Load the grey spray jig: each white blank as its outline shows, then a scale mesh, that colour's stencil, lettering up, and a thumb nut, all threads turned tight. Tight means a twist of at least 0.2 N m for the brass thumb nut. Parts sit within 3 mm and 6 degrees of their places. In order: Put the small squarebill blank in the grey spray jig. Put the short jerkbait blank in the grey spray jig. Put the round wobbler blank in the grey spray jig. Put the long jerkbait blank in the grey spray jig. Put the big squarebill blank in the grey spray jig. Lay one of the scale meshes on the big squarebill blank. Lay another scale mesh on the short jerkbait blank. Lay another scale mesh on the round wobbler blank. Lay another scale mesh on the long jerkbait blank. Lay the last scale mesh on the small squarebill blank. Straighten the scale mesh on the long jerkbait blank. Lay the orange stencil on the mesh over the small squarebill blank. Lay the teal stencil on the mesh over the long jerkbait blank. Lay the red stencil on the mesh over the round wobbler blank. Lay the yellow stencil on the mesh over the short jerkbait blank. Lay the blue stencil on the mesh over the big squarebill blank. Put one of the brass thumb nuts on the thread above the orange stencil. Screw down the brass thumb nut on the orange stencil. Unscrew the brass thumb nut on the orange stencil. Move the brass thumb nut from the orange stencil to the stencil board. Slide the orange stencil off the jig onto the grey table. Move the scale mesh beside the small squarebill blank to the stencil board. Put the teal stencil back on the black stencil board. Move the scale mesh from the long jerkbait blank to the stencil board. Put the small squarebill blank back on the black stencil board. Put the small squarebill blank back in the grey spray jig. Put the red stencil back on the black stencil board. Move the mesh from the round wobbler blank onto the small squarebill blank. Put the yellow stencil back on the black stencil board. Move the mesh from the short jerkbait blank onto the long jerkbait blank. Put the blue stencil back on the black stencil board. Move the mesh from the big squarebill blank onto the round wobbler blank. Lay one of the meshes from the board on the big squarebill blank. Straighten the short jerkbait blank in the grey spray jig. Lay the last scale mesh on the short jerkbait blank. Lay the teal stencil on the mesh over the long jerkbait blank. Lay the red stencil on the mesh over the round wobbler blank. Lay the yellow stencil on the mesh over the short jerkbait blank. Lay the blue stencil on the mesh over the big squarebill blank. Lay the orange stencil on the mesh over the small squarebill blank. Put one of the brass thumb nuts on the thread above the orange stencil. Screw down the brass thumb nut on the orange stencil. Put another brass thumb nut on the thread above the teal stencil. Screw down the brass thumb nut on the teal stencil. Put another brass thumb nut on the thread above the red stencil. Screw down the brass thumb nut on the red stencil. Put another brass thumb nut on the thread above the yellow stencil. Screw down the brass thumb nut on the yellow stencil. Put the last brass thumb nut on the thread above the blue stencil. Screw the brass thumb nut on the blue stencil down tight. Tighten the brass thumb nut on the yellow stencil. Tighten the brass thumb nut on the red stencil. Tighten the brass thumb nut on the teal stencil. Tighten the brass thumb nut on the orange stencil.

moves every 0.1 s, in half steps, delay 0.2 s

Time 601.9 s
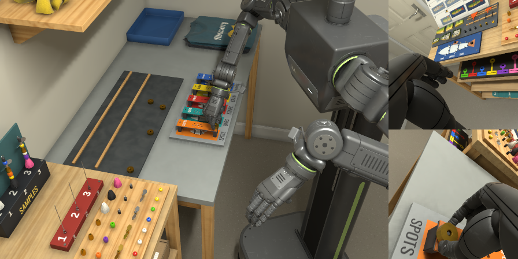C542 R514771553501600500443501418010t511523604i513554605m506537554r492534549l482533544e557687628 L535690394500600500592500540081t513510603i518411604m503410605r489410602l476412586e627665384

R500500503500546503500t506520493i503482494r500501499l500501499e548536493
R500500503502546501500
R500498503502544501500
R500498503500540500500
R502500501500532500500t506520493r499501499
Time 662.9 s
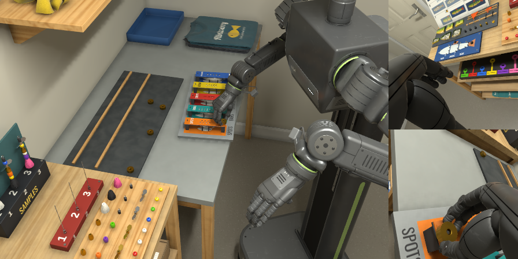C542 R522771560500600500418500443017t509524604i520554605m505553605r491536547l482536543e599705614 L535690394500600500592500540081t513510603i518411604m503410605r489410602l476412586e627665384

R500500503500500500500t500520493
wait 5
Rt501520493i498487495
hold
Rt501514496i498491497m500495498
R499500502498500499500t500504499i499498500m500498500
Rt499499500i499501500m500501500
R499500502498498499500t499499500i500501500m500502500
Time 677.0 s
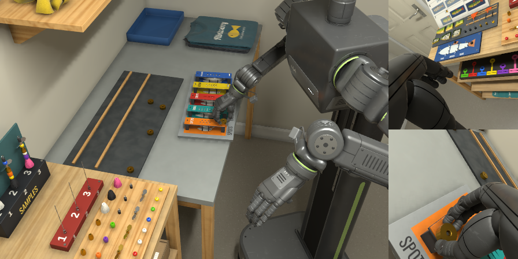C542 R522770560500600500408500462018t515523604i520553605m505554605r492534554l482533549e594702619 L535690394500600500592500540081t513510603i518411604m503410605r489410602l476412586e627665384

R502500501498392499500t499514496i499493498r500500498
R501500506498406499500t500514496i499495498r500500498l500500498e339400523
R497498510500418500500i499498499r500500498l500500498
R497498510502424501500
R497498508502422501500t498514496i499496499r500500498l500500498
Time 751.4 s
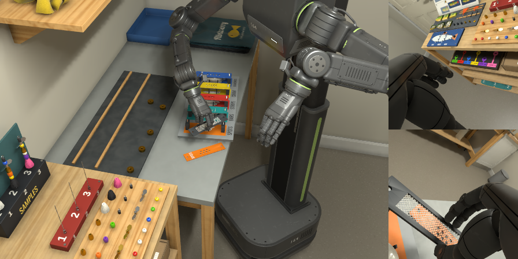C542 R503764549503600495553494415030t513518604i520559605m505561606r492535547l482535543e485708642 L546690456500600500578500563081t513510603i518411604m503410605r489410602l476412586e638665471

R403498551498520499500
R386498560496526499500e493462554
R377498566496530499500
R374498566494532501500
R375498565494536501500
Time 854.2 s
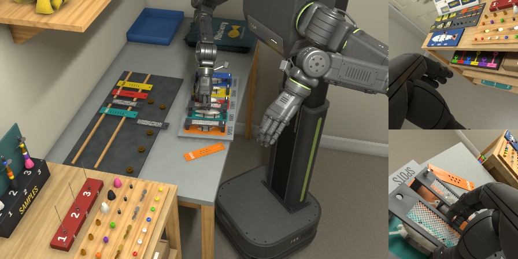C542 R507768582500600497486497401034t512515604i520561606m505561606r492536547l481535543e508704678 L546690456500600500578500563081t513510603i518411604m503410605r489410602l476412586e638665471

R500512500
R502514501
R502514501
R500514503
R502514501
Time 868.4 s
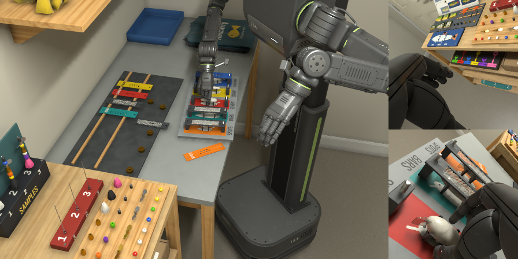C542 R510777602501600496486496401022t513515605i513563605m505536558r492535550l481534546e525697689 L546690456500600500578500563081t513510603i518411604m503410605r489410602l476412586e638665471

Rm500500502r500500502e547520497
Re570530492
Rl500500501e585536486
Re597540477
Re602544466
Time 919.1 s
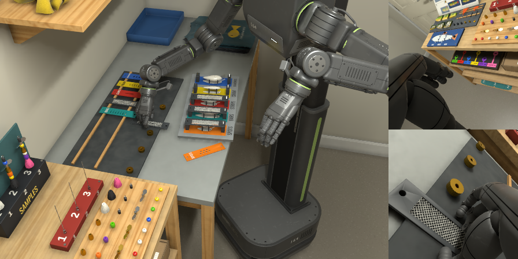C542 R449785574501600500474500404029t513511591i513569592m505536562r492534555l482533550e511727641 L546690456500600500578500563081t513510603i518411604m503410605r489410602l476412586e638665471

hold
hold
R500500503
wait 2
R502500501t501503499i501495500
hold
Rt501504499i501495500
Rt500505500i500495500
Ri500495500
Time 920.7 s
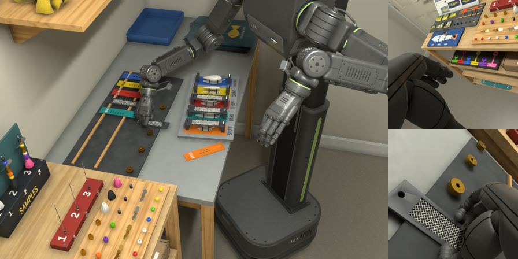C542 R449785574501600500474500404021t514515590i514560591m505537562r492534555l482533550e511727641 L546690456500600500578500563081t513510603i518411604m503410605r489410602l476412586e638665471

Rm500500497r500500498l500500498
Rr500500498
Rm500500497r500500498l500500498
hold
Rm500500497r500500498l501501498
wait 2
R502496501m500501498r500501498l500500498
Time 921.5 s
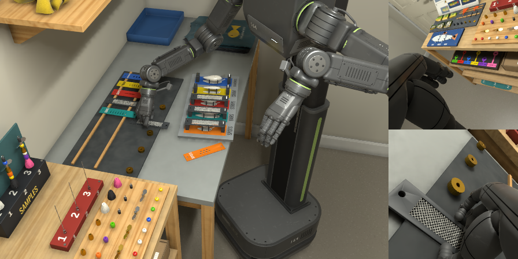C542 R449785574500600500474500404021t514515591i514561591m505537554r492534550l483534545e511727641 L546690456500600500578500563081t513510603i518411604m503410605r489410602l476412586e638665471

R500492503
R500484503
R500480503
R502476501r500501499l500501500
R502476501
hold
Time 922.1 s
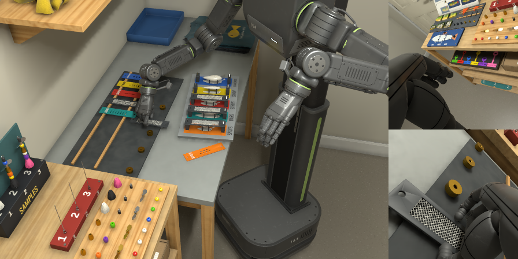C542 R449783574500600500474500404021t514515591i514561591m505538553r492535548l482534543e510727642 L546690456500600500578500563081t513510603i518411604m503410605r489410602l476412586e638665471

hold
hold
R500498503
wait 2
R502484501
R504466505
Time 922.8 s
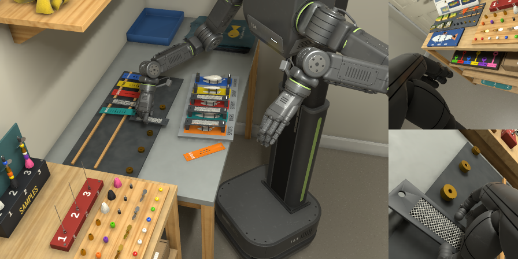C542 R449780574501600500474500404021t514515591i514561591m505538553r492535547l482535543e510727642 L546690456500600500578500563081t513510603i518411604m503410605r489410602l476412586e638665471

R513444517
R527428535499498502500
R553428566
R577440594500496500500
R599458612500494500500e582468618
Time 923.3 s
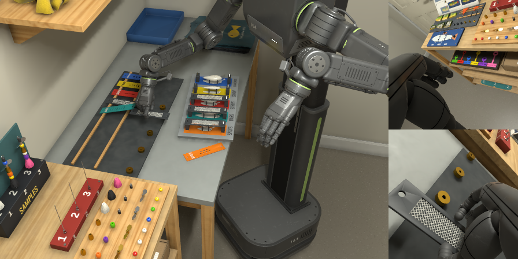C542 R451770578500600500474500403021t514515591i514561591m505538553r492535547l482535543e513725651 L546690456500600500578500563081t513510603i518411604m503410605r489410602l476412586e638665471

R610474618501492498500e597458618
R620488613501492498500e608448609
R629496605501492498500e617438601
R636498595500492500500e626430588
R643500585500492500500e632422574
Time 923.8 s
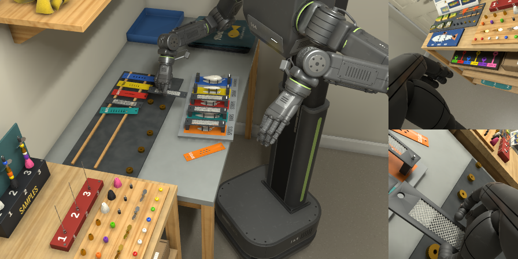C542 R473763601499600500478500402021t514515591i514561591m505538553r492535547l482535543e533716675 L546690456500600500578500563081t513510603i518411604m503410605r489410602l476412586e638665471

R648502576501492498500e635416557
R646504568501494498500
R627514554501496498500
R599524541
R561532525501498498500
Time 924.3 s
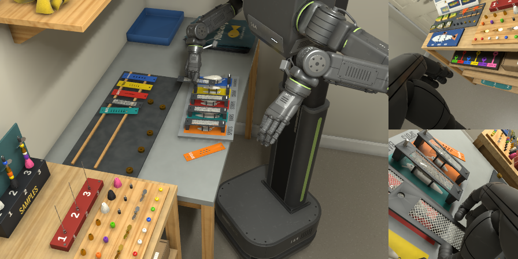C542 R503763618499600499483499401021t514515591i514561591m505538553r492535547l482535543e561699687 L547690456500600500578500563081t513510603i518411604m503410605r489410602l476412586e638665471

R531534512
R511526505
hold
R499506502
hold
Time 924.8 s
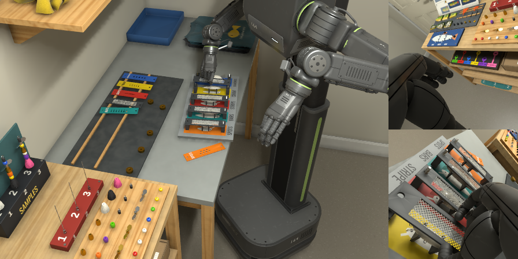C542 R513769622499600500484500401021t514515591i514561591m505538553r492535547l482535543e567695687 L547690456500600500578500563081t513510603i518411604m503410605r489410602l476412586e638665471

hold
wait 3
R498500499
hold
hold
hold
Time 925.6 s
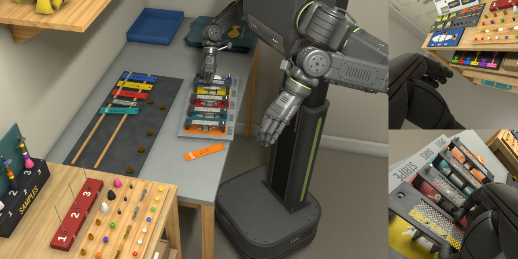C542 R513770622500600500484500401021t514515591i514561591m505538553r492535547l482535543e566696687 L547690456500600500578500563081t513510603i518411604m503410605r489410602l476412586e638665471

R499488502t498504498i501494499r499501499l500500499
R499474504
R501466516e511476508
R506466532e526472505
R510476564500500497500e559480484
R513490591498500496500e580498459
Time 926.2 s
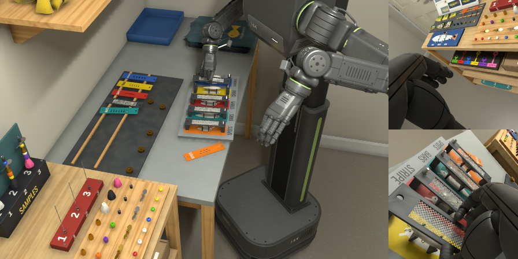C542 R513766623500600500484500401021t512516591i514561592m505538553r491536547l482535542e568692688 L547690456500600500578500563081t513510603i518411604m503410605r489410602l476412586e638665471

R515506595498500496500e576514447
R514522582498500496500e557530445
R509532552e536540447
R504534525e520544453
R501526508t501504499e509532467
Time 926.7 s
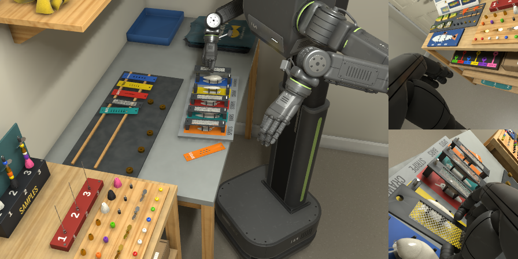C542 R515765640502600498484499401021t512516591i514561592m505538553r491536547l482535542e582695679 L547690456500600500578500563081t513510603i518411604m503410605r489410602l476412586e638665471

hold
hold
hold
hold
R499502502500502493500
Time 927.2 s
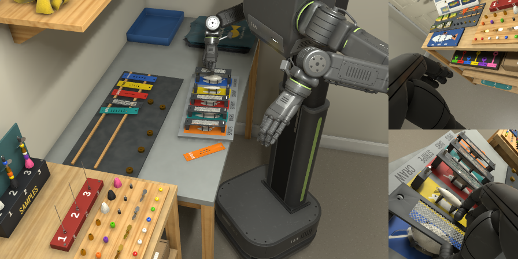C542 R516769641502600499484499401021t513516591i514561592m505538553r491536547l482535542e583699675 L547690456500600500578500563081t513510603i518411604m503410605r489410602l476412586e638665471

R497506500499502487500
R497508500498502489500
R497510500
R499512502
R502514501
R502516501
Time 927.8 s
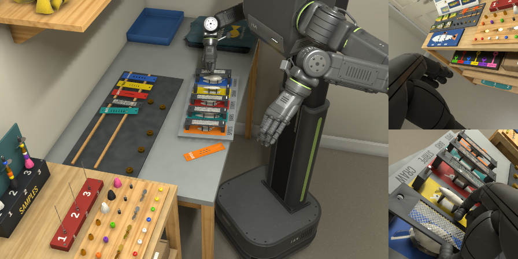C542 R516771641508600498483499401021t513516591i514561592m505538553r491536547l482535542e581701676 L547690456500600500578500563081t513510603i518411604m503410605r489410602l476412586e638665471

R500516500
R499516502
R499514502t500503499i500495498
R499510502500500497500t500501500i500498500
Rt500499500i500501500
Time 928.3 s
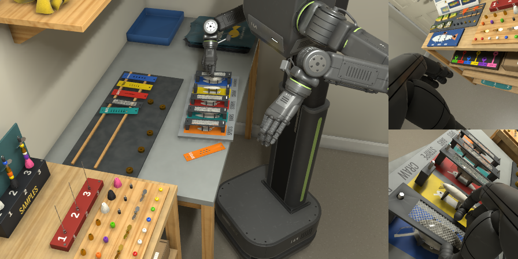C542 R516774642508600498483499401021t513516591i514561592m505538553r491536547l482535542e580702675 L547690456500600500578500563081t513510603i518411604m503410605r489410602l476412586e638665471

Rt500498500i500502500
Rt500497500i500503500
Rt499494500i499507499m500499504r500499503l500499502
Rt499496500m500500505l500499504
Rm500500506r500498506
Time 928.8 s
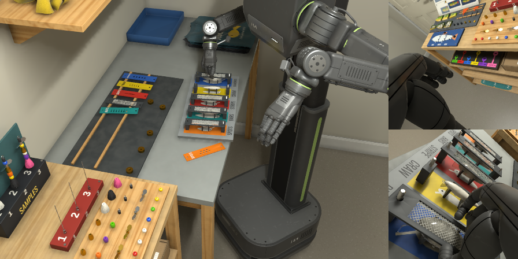C542 R516775642509600498483500401025t513513591i514564592m505538553r491536547l482535542e579702675 L547690456500600500578500563081t513510603i518411604m503410605r489410602l476412586e638665471

Rt501499500m500500505r500500504l501499505
R500492500t502506500i501495500m500499505r500499505l501499505
R500480500t502509499
R499460494496498502500t501507499i501495500m500500502
R497440483491496506500t500502500i500495500
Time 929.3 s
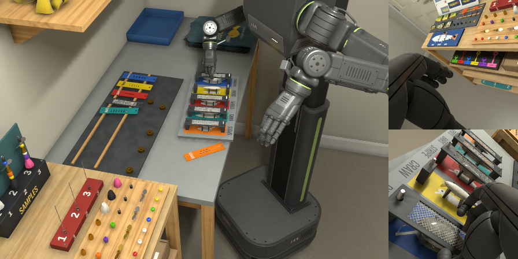C542 R516775642509600498483500401026t513513591i513566592m505536561r491534554l482533549e580702676 L547690456500600500578500563081t513510603i518411604m503410605r489410602l476412586e638665471

R496438458486494509500i500495500
R494454426479492515500t500499500
R494480411478490516500t500502500
R492504412479492515500t500500499i500498499
R494520434485494511500t500503499i501496499m500500498r500500499l500500498e499536467
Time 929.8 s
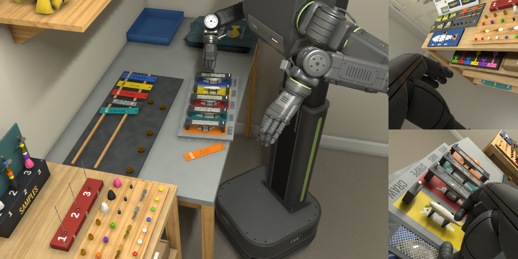C542 R515764633503599489487490401019t514517591i514559592m505537563r491534555l482533550e582701675 L547690456500600500578500563081t513510603i518411604m503410605r489410602l476412586e638665471

R497530463t500500499i500499500m500500499r500500501l500500499
R499528484t501501500i500502500m500500501
R500518497t500500501m500500501r500500501l500500501
Rt500501501
hold
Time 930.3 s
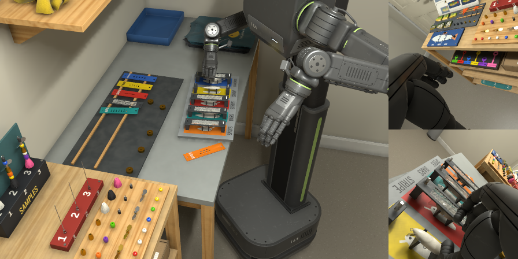C542 R514768622498598481491481402016t514519590i514558591m505537562r491534556l482533549e581706670 L547690456500600500578500563081t513510603i518411604m503410605r489410602l476412586e638665471

hold
Ri500500501
Rt500498503i499503505
Rt500491510i498512512
Rt500481513i498522512
Rt499475509i500522507
Rt500480504i501517501
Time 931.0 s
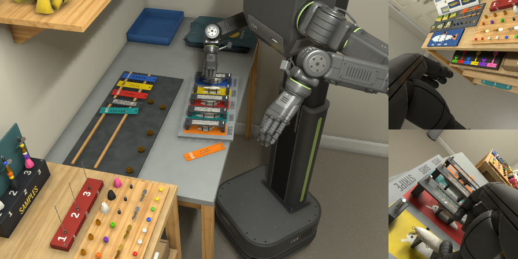C542 R514769622498598481491481402025t514514597i512568601m505537562r491534556l482533550e581706670 L547690456500600500578500563081t513510603i518411604m503410605r489410602l476412586e638665471

Rt499489500i501508499
hold
Rt499498499
hold
hold
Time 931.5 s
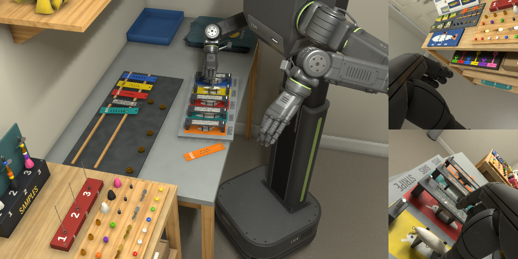C542 R514769622498598481491481402059t513491604i513589604m505537562r491534556l482533550e581706670 L547690456500600500578500563081t513510603i518411604m503410605r489410602l476412586e638665471

hold
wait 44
R500502500498500499500t500508502i500492502
Rt500514502i500486502
R499500502500498497500t500516501i500484501
Rt500512500i500488500
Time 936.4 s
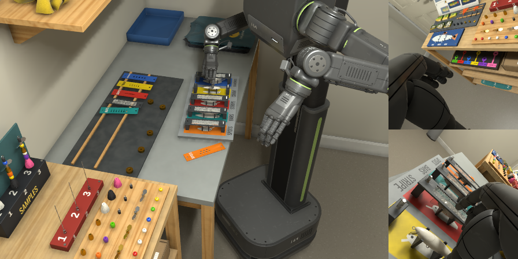C542 R514769622498598481491481402051t512496605i513582605m505537562r491534556l482533550e581706670 L547690456500600500578500563081t513510603i518411604m503410605r489410602l476412586e638665471

Rt500509500i500489500
Rt500511500i500488500
Rt500502500i500499500
Rt500507499i500496499m500500498r500500498l501500499
Rt500501500i500496500m501500500r501500500l501500500
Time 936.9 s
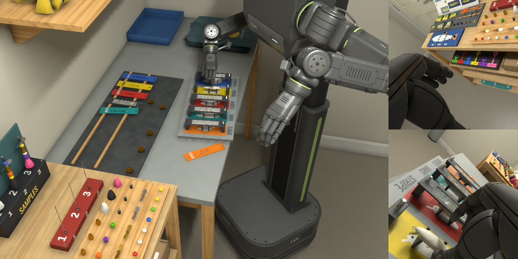C542 R514769622499598481492481402025t512513605i513564606m505537562r491534556l482533550e581707670 L547690456500600500578500563081t513510603i518411604m503410605r489410602l476412586e638665471

Rt500504500i500495500m500500501
R500502500499500502500t500504500i500496500m500500501r500500501
R500504500500500503500t500502500i500499500
R500506500t500504499i500495499m500500499r499500499l500500499
R500508500499500502500t500501500i500499500m499500500r499500500l499500500
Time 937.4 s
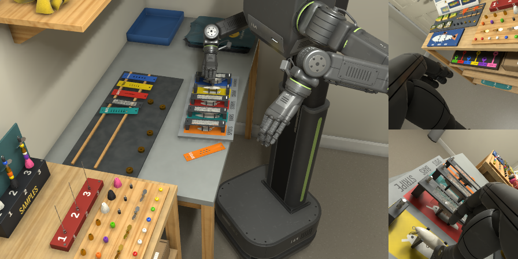C542 R514769622499598481492481402019t513517605i513560605m505537562r492534556l482533550e581707670 L547690456500600500578500563081t513510603i518411604m503410605r489410602l476412586e638665471

R500514500t500503500i500497500m500500499r500500499l500500499
R500520500t500505499i500496499m500500498r500500498l500501498
R500524500t500501500i500501500m500500501r501500500l501500500
R500524500t500499500r500500501
R500520500l500500501
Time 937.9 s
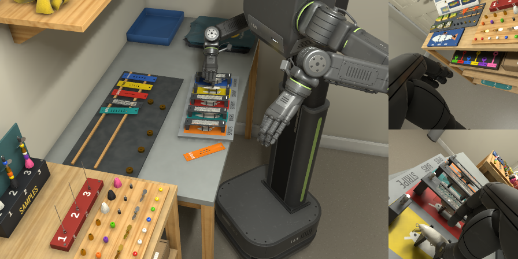C542 R514772621498598480492480402012t513522604i513556605m505536561r492534554l482533549e580708669 L547690456500600500578500563081t513510603i518411604m503410605r489410602l476412586e638665471

R500516500l500500501
R500512500
hold
R499504502
Rt500502500i499498500
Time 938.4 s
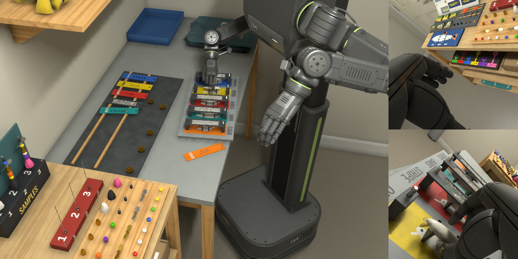C542 R515776621498598480492480402016t513520604i513559605m505536563r492534556l482533550e580709668 L547690456500600500578500563081t513510603i518411604m503410605r489410602l476412586e638665471

Rt500504500i499496500
R499500502501500498500t500504500
Rt500504500i500495500
Rt500503500i501495500
Rt500503500i501495500
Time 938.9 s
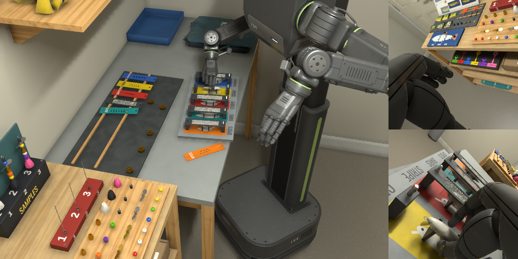C542 R514776621498598481492481402010t513523604i512555605m505536563r492534556l482533550e579709669 L547690456500600500578500563081t513510603i518411604m503410605r489410602l476412586e638665471

Rt500499500i501495500
Rt500498500i500495500
Rt500504499i500497499m500500499
Rt501507499i501495498m500500497r500500498l500500498
hold
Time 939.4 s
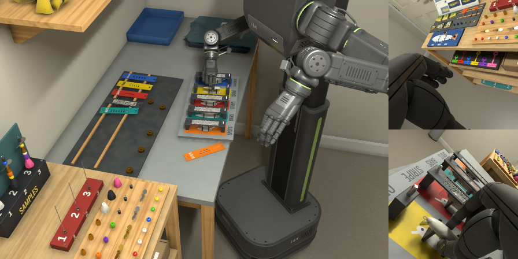C542 R514776621499598481492481402008t513523604i513550606m505536563r492534556l482533550e579709669 L547690456500600500578500563081t513510603i518411604m503410605r489410602l476412586e638665471

Rt501507499i501494498m500500497r500500497l501500498
Rm500500497l501500498
R500498500t500510497i501490497r500500498
R500496500t501512496i502489496m500500497r500500498l500500498
R500490500t501513496i502488496r500500498l500500498
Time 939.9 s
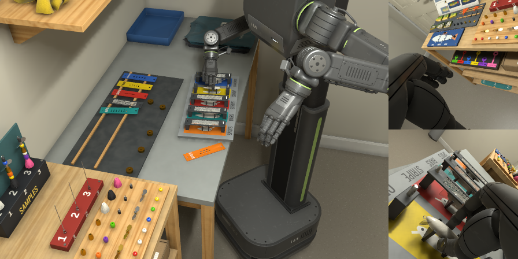C542 R514776621499598481492481402006t513525605i513550605m505537558r492534552l483533547e579709669 L547690456500600500578500563081t513510603i518411604m503410605r489410602l476412586e638665471

R499486502m500500497r500500498
R499484502504500498500r500500498l500501498
R497488500511500498500
R497490500520500497500m500501498r500501498
R497494498525500496500
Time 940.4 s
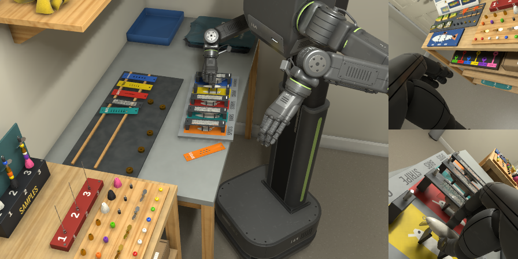C542 R514773621499599483492483402005t513526604i514549605m505537555r492533549l482534544e580708670 L547690456500600500578500563081t513510603i518411604m503410605r489410602l476412586e638665471

R497494498527500497500
R497496498527500497500r500501499l500501499
R498498499521500498500
R500500500514500498500
R500500500
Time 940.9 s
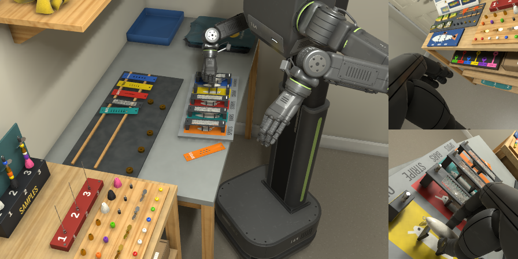C542 R514772621501600502492502400006t513526604i514549605m505538553r492535548l482535543e578709670 L547690456500600500578500563081t513510603i518411604m503410605r489410602l476412586e638665471

hold
Rr500501499
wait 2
R500504503494504501500
R501508506489506502500
R502514504489506502500
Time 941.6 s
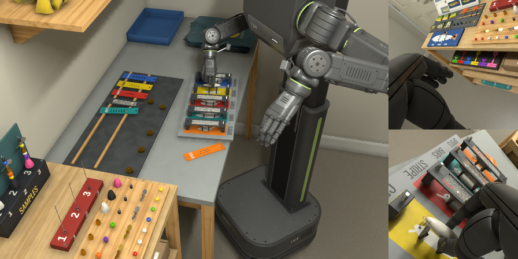C542 R514772621502600505492505400006t513526604i514549605m505538553r492536547l482535543e578709670 L547690456500600500578500563081t513510603i518411604m503410605r489410602l476412586e638665471

R500516503
R499514502e503506490
R499512502
R499508502
R499506502
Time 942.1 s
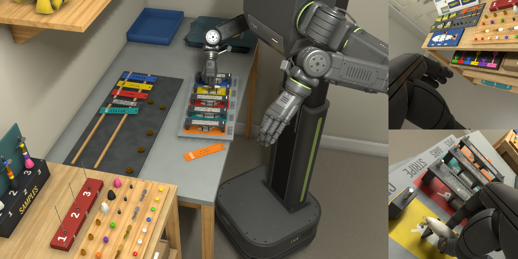C542 R514775621501600499489499401006t513526604i514549605m505538553r492536547l482535543e579709668 L547690456500600500578500563081t513510603i518411604m503410605r489410602l476412586e638665471

R499504502t502512497i501489496
Rt502509497i501492497
Rt500503499i500497499
R499502502500500497500t500499500i501500500
Rt499498500i500501500
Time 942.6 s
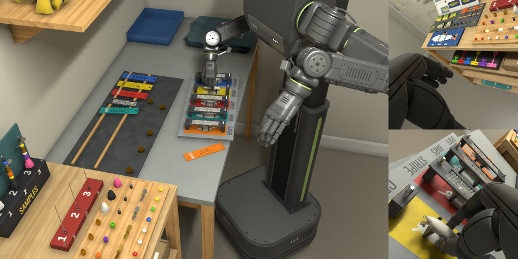C542 R514776621501600499489499401006t513526604i513550605m505538553r492536547l482535543e579710668 L547690456500600500578500563081t513510603i518411604m503410605r489410602l476412586e638665471

Rt500498500i500501500
Rt500497500i500502500
Rt500495500i500507500m500500501r500499501l500500501
Rt500496500m500501503r500498503l500499503
Ri499505500m500498506r500499505
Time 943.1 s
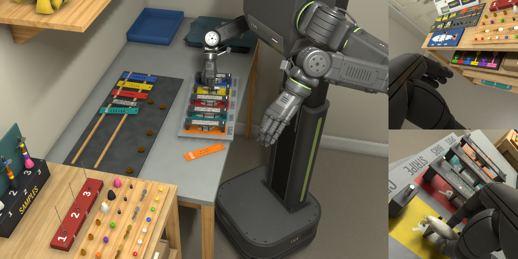C542 R514776621502600499489499401010t513523604i514553606m505538553r492536547l482535543e578710668 L547690456500600500578500563081t513510603i518411604m503410605r489410602l476412586e638665471

Rm500499506r500499504l501499504
Rm500499506l500500503
Rr500500502
Rr500500502
Rl500500501
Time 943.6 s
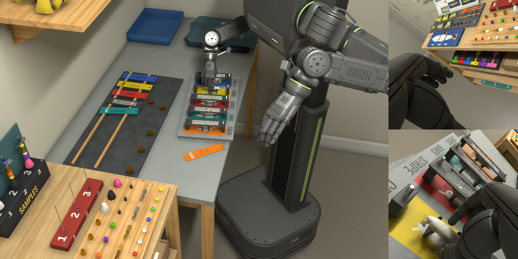C542 R514776621502600499489499401016t512519604i513559606m505536561r492534552l482534548e578710668 L547690456500600500578500563081t513510603i518411604m503410605r489410602l476412586e638665471

Rr500500502l501499502
Rr500500502
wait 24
R503498500507498500500
R502496497513498502500
R502496497
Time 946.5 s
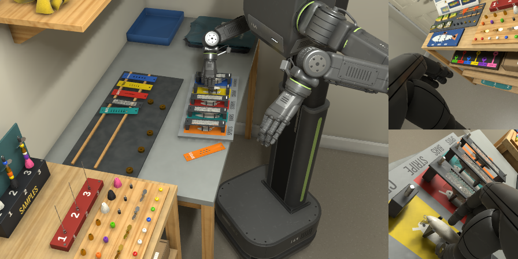C542 R514776622502600500489500401016t512519604i513559606m505537562r492534555l482533550e578710668 L547690456500600500578500563081t513510603i518411604m503410605r489410602l476412586e638665471

Rt500502500i500496500
R500498500503500500500t500504500i500494500
R499500502501500498500i500494500
R499500502t500504501i500494500
Rt500504500i500494500
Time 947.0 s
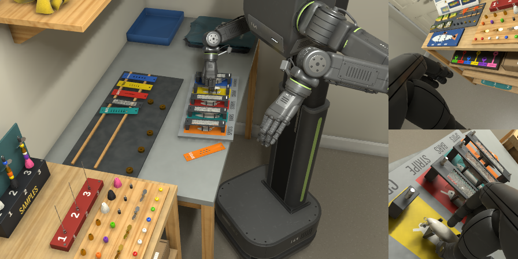C542 R514776621501600505490506401011t512522604i513554606m505537562r492534555l482533550e579710668 L547690456500600500578500563081t513510603i518411604m503410605r489410602l476412586e638665471

Rt500504500i500494500
Rt500502500i500497500
Rt501506499i501493498r500500499l500500499
Rt501507498i501492497m500500497r500500497l500500498
Rt501509498i502491497
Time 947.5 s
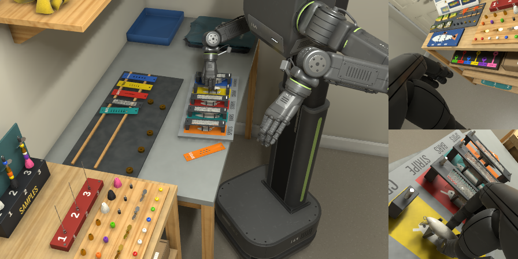C542 R514776621502600505490506401007t512524605i513550606m505537562r492534555l482533550e579710668 L547690456500600500578500563081t513510603i518411604m503410605r489410602l476412586e638665471

Rl500500498
Rm500500497r500500498l500500498
Rt501507498i501492498
R499500502497500500500i501493498l500501498
R500500503493500500500r499501499
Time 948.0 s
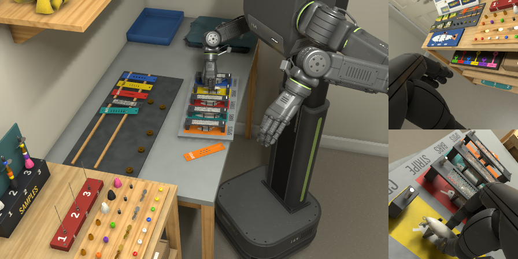C542 R514776621502600505490506401006t512525605i514550606m505537558r492534552l482533547e579710668 L547690456500600500578500563081t513510603i518411604m503410605r489410602l476412586e638665471

R500500503490500500500
R499500504489500502500i500493498
R499500504492500501500
R500500503494500501500
hold
